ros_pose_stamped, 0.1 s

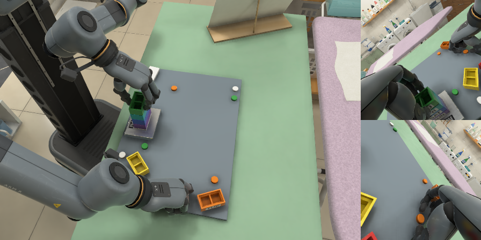R 664 -253 9, 8 -8 -99, 71 70 1, 14, tips 17 25 107, 26 67 108, 6 44 75, -13 40 66. L 476 -100 118, 0 -1 -100, -94 -34 0, 27, tips 18 -25 123, 25 -69 125, 6 -68 124, -14 -43 56. Base. Camera 800 -404 674, -30 46 -83, 86 52 -2
right_pose: {position: {x: 0.6640, y: -0.2526, z: 0.0095}, orientation: {x: 0.387, y: 0.920, z: -0.019, w: 0.052}}
right_gripper: {position: 0.0143}
right_thumb: {thumb_x: 0.0171, thumb_y: 0.0247, thumb_z: 0.1074}
right_index: {index_x: 0.0258, index_y: 0.0671, index_z: 0.1083}
right_middle: {middle_x: 0.0056, middle_y: 0.0439, middle_z: 0.0748}
right_ring: {ring_x: -0.0131, ring_y: 0.0401, ring_z: 0.0663}
left_pose: {position: {x: 0.4763, y: -0.1004, z: 0.1175}, orientation: {x: 0.820, y: -0.573, z: 0.005, w: 0.005}}
left_gripper: {position: 0.0273}
left_thumb: {thumb_x: 0.0177, thumb_y: -0.0245, thumb_z: 0.1233}
left_index: {index_x: 0.0255, index_y: -0.0686, index_z: 0.1247}
left_middle: {middle_x: 0.0056, middle_y: -0.0681, middle_z: 0.1243}
left_ring: {ring_x: -0.0136, ring_y: -0.0431, ring_z: 0.0561}
base: {forward: 0.0000, left: 0.0000, turn_left: 0.000}

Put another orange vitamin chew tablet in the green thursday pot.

right_pose: {position: {x: 0.6637, y: -0.2532, z: 0.0067}, orientation: {x: 0.386, y: 0.921, z: -0.020, w: 0.051}}
right_gripper: {position: 0.0148}
right_thumb: {thumb_x: 0.0170, thumb_y: 0.0246, thumb_z: 0.1074}
right_index: {index_x: 0.0258, index_y: 0.0691, index_z: 0.1093}
right_middle: {middle_x: 0.0056, middle_y: 0.0439, middle_z: 0.0749}
right_ring: {ring_x: -0.0131, ring_y: 0.0401, ring_z: 0.0664}
left_pose: {position: {x: 0.4764, y: -0.1005, z: 0.1054}, orientation: {x: 0.820, y: -0.573, z: 0.005, w: 0.006}}
left_gripper: {position: 0.0125}
left_thumb: {thumb_x: 0.0228, thumb_y: -0.0615, thumb_z: 0.1083}
left_index: {index_x: 0.0235, index_y: -0.0487, index_z: 0.1186}
left_middle: {middle_x: 0.0056, middle_y: -0.0492, middle_z: 0.1164}
left_ring: {ring_x: -0.0135, ring_y: -0.0432, ring_z: 0.0560}
